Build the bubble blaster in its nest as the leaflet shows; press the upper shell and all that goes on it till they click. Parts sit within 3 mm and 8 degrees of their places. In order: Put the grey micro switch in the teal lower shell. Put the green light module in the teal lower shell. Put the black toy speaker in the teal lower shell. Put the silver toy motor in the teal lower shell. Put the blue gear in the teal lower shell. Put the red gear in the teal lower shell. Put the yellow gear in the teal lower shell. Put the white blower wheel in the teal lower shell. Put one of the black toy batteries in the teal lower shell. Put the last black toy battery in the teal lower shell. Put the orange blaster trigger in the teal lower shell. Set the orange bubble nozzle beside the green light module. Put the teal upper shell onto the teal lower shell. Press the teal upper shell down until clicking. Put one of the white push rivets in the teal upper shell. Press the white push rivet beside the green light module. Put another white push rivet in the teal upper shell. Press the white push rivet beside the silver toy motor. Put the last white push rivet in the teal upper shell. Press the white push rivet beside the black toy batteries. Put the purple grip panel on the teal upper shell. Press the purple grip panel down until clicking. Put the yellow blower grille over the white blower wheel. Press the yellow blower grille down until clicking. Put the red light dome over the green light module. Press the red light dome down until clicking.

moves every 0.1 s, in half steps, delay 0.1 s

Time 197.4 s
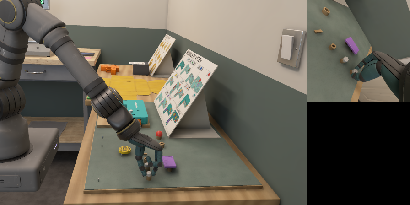C518 R504602418505598483599497514004t513527605i513551606m506537562e419505437

Rt501514495i502486494m500500497
hold
R500500500t501515495i502486495m500500497
R500498500t502514495
R500478502t501512496i502487496m500500497
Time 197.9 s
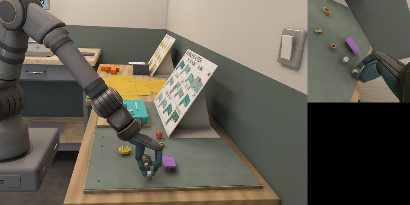C518 R504602418505598483599497514002t512528604i513550605m506537558e419505437

R501454504t501507498i501491497
R499432521t501506499i501492498m500500497
R497426544
R493442586t501507498i501493498
R488464625
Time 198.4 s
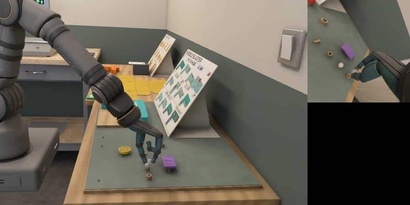C518 R504592422505598483599497514004t512527605i513549606m506537555e415503441

R487482654
R486492666
R487496672t502509497i502492497
R485498673501500498500t502510497i502490497m500501499
R485496673t502512496i502489496
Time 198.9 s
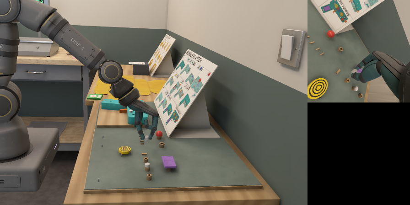C518 R501589451504598483599498514003t513528604i514549606m506537554e408501446

R485496673t501513496i501488495
R485496673t502514496i502486495m500500499
R485498673501502498500i502486495
R485498673t502515495
R485498673501500498500t502514495
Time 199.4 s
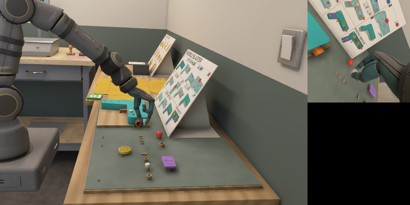C518 R498589484506598483599497514003t513528605i513549606m506538553e410502453

R483498673
R483498673
R483498673501500498500
R485498671
R483498671
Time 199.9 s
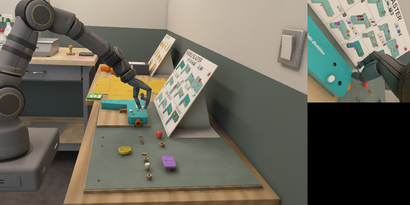C518 R495588517507598483599496514003t513528604i513549606m506538553e416507466

R483498671
R485498671
R485502662
R487512631
R490524593
